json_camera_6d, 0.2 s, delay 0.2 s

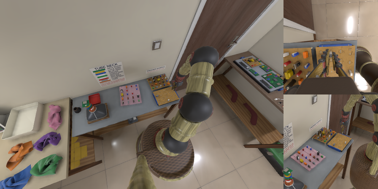R 372 -64 1079, 6 46 88, 32 83 -46, 9. Camera 999, 0 -48 -88
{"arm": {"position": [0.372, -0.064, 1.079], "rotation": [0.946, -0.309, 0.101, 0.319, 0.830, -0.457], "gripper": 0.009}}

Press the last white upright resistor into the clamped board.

{"arm": {"position": [0.373, -0.057, 1.095], "rotation": [0.946, -0.311, 0.094, 0.318, 0.832, -0.455], "gripper": 0.000}}
